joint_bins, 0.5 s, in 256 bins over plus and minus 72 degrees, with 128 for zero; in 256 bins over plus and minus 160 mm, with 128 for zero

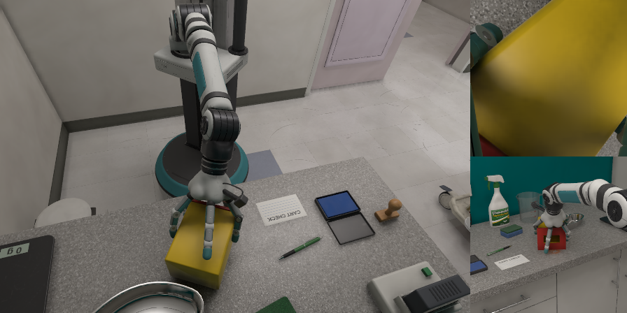R joints -41 60 43 -19 49 126, 739 516 69, 51 13 -85, 25 -97 0, 129, tips 0 -74 147, 111 -36 131, 42 59 147, -41 57 147, -111 -36 131. Torso joints 633. Camera 1006 710 680, -62 -29 -73, -47 88 4

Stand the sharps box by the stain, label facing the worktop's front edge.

127 117 137 128 130 128 179 128 137 126 122 130 132 123 121 126 133 120 126 134 130 132 128
